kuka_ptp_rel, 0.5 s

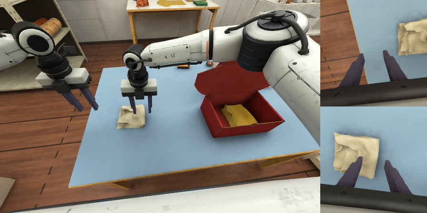R joints 98 2 -110 75 -75 71 -111, 477 44 48, 0 5 -100, 0 -100 -5, 58. L joints 88 52 -83 101 90 -95 50, 466 257 112, 0 0 -100, 0 -100 0, 50. Torso joints 325. Base. Head -6 52. Camera 145 -7 487, 62 -6 -78, -10 -100 0

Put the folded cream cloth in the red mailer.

R: PTP_REL {A1 -3.03, A2 -1.26, A3 -1.37, A4 -1.83, A5 -1.74, A6 -2.24, A7 -0.13}
